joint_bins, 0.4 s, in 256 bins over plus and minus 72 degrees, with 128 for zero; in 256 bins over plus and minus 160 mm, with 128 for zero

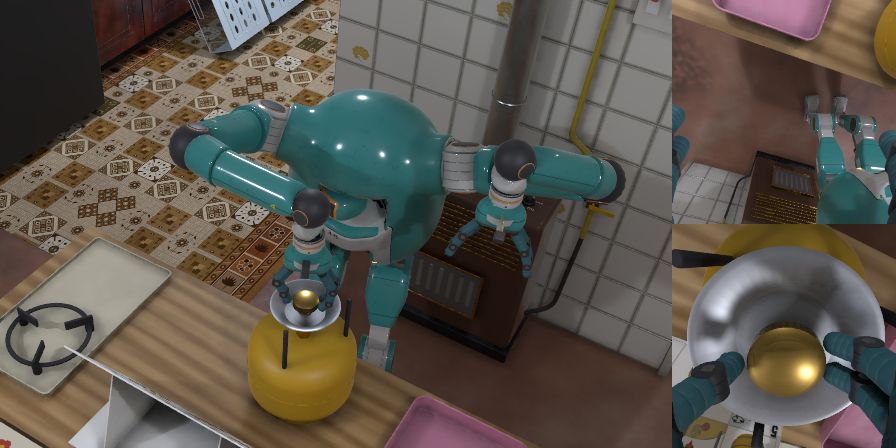R joints 133 45 -84 88 113 -91 -29, 488 -14 287, 1 0 -100, -18 98 0, 53, tips 0 -36 145, 12 34 147, -12 34 147. L joints 138 93 -74 104 -58 115 -41, 394 319 417, 0 0 -100, 0 -100 0, 126, tips 0 75 145, 12 -74 147, -12 -74 147. Torso joints 412. Base. Camera 1617 259 1524, -73 -15 -66, -25 96 7

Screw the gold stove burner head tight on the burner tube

121 127 138 127 122 122 46 108 128 128 128 128 128 128 128 128 128 127 128 128 128 128 127 128 255 128 128 128 128 128 128 128 128 128 129 128 128 128
